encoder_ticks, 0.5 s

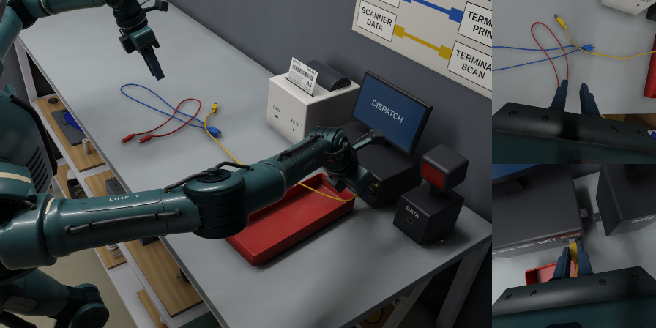R joints 96 22 -111 50 90 -45 28, 743 -204 57, 60 6 -80, 10 -99 0, 14. L joints 107 65 -86 112 97 -87 50, 456 263 180, 30 -14 -94, 0 -99 14, 24. Torso joints 335. Base. Camera 119 -816 754, 38 70 -61, 89 -46 3
3137,2298,789,2617,3069,1532,2366,14,3267,2782,1065,3325,3147,1055,2617,24,335,0,0,2048

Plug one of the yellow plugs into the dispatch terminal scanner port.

3113,2256,815,2523,3094,1530,2303,0,3266,2777,1064,3317,3150,1052,2614,24,334,0,0,2048
